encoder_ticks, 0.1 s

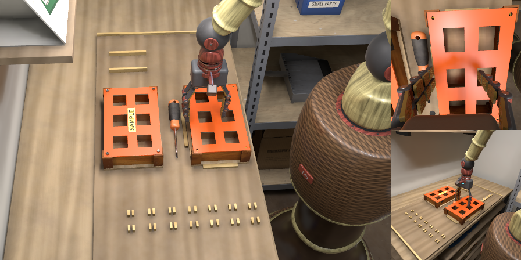R joints 35 5 41 106 1 28 77, 394 -251 80, 1 1 -100, -92 39 0, 89. Torso joints 299. Base. Camera 978 623 1208, -35 -55 -75, -87 48 5
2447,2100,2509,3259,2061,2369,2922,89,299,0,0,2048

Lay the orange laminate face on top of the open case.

2446,2102,2509,3257,2062,2369,2921,77,299,0,0,2048
